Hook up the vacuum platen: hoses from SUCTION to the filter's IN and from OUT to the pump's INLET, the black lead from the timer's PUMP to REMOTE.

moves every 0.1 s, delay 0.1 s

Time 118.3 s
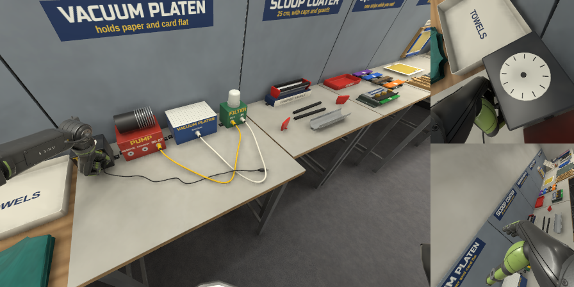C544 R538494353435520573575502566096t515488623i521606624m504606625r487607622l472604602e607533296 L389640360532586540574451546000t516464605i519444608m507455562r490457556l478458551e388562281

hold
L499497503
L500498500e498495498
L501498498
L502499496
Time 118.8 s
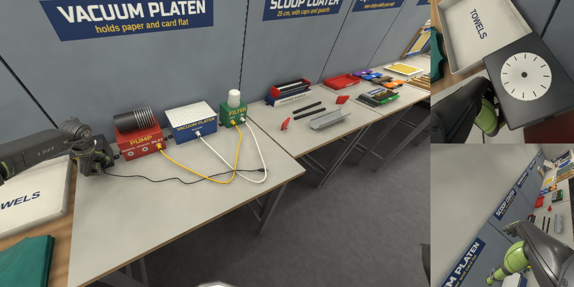C544 R538494353435520573575502566096t515488623i521606624m504606625r487607622l472604602e608533296 L389641360532586540574451546000t517465606i519444608m507455562r490457556l478458551e388561280

hold
hold
Lt502482490i504519487
Lt500494497i501507497
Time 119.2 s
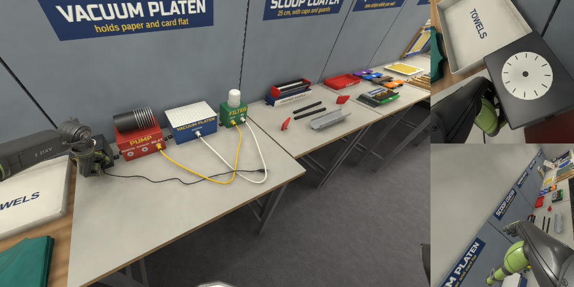C544 R539494353435520573575502566096t515488623i521606624m504606625r487607622l472604602e608533295 L389641358532585541574450545000t518465606i519444608m507455562r490457556l478458551e387561279

Lt500501500i500499500
L501499498t500503500i500497500
Lt500505499i500496499
Lt499510501i498489499m500501505r500502503l500501504
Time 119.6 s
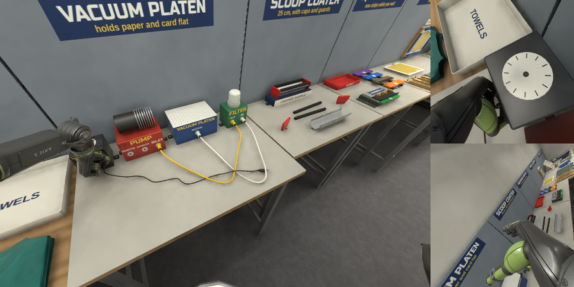C544 R539494353435520573575502566096t515488623i521606624m504606625r487607622l472604602e608533295 L389640358533585541574450545003t518467606i518442608m507455562r490457556l478458551e387561279

Lt499510501m500501506r500501503l500501503
Lt499503500i499494500m500500506r500502506l501502506
Lm500500506r500501503l500501503
L500498499m500500506l500500503
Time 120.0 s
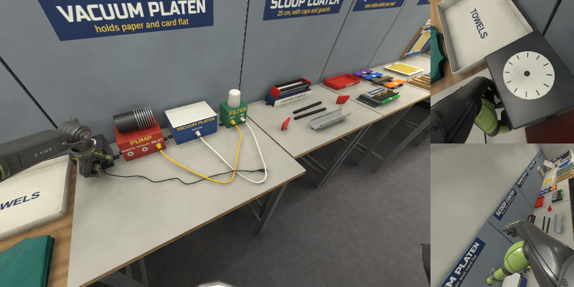C544 R539494353435520573575502566096t515488623i521606624m504606625r487607622l472604602e608533295 L389641358532586540574450546018t517476607i517432608m507456568r490458559l478460554e387561279

L500497497t500498500r500502503l500500502
L500490490
L502482482500500501500r500501503
L513476473502498505500r500500502l501500501
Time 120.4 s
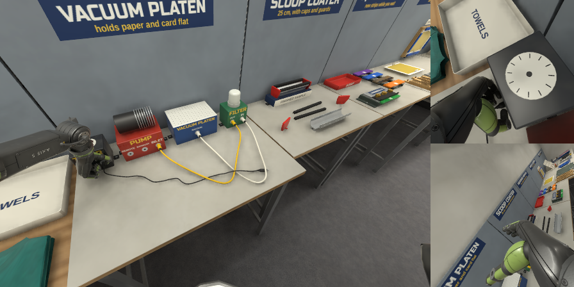C544 R539494353435520573575502566096t515488623i521606624m504606625r487607622l472604602e608533295 L389639356532586540574450546014t517473606i517433608m507456574r490460564l478460558e385560277

L527474468505496509500
L540476471506495512500r500499501
L549479478506494514500l500500501
L555484485505494515500
